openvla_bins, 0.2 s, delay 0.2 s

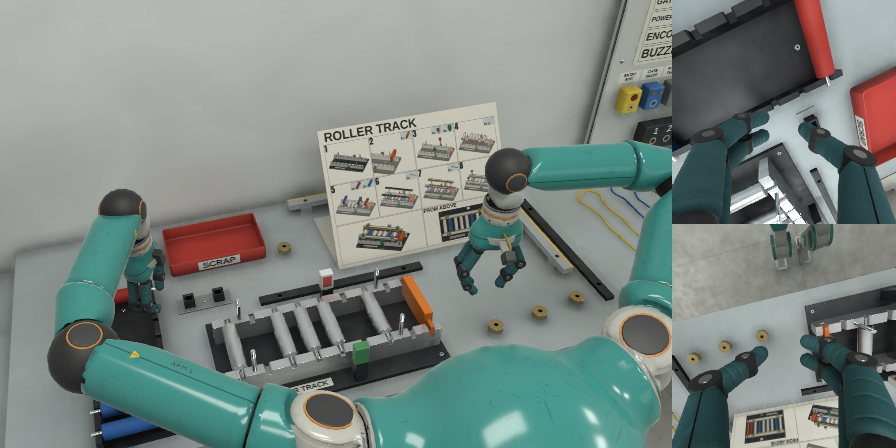R 265 102 1213, -1 79 62, -99 8 -12, 35, tips 0 -26 145, 12 26 146, -12 26 146. L -342 133 1293, 3 66 75, 15 -74 65, 31, tips 0 25 145, 12 -24 146, -12 -24 147. Base. Camera 1003, 0 -78 -62

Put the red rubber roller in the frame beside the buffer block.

128 128 128 128 128 128 71 128 128 128 128 128 128 128 128 128 103 125 146 133 106 111 63 128 128 128 128 128 128 128 128 128 128 128 128
